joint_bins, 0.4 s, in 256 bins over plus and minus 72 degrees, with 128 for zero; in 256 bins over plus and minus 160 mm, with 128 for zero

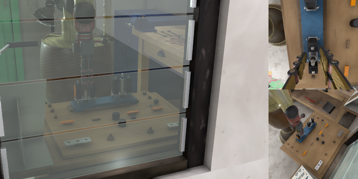R joints 15 8 36 107 0 30 79, 472 -115 125, -1 0 -100, 100 -6 -1, 32. Torso joints 257. Base. Camera 1772 -566 596, -83 43 -34, 45 89 2

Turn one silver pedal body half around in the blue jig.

128 128 128 128 128 128 128 0 128 128 128 128
